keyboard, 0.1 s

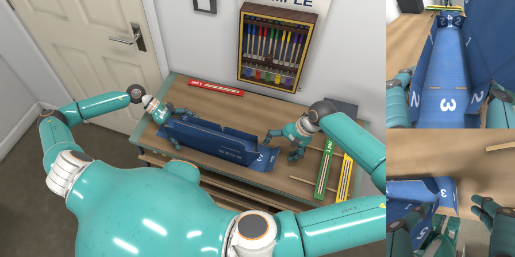R 205 909 503, -34 94 9, 84 34 -42, 79, tips 0 -49 146, 12 47 147, -12 47 147. L -113 965 629, 74 57 -36, -44 0 -90, 126, tips 0 79 145, 12 -66 146, -12 -67 147. Base. Camera 1855, -8 83 55, 100 9 0

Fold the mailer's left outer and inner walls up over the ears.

R> d1 f5 w1 k1 l3
